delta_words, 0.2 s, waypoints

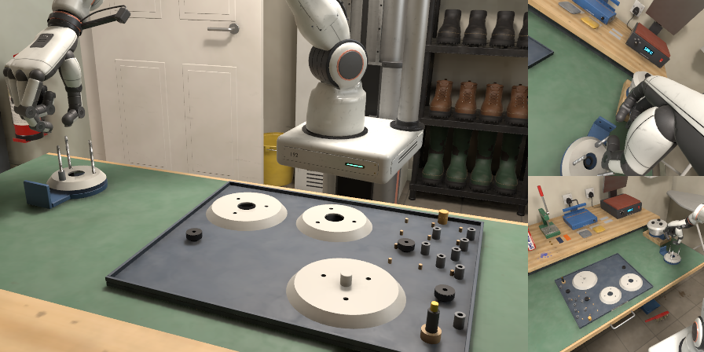R -393 303 1013, 4 100 -5, -42 -3 -91, 16, tips 24 40 155, 25 93 156, 9 62 105, -14 57 94, -31 55 84. Base. Camera 1263, 0 36 93, 100 0 0

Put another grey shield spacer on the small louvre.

R right 40 up 11 near 13 tipaway 1 ccw 3 close 1t500500500i500500500m500500500r500500500l500500500
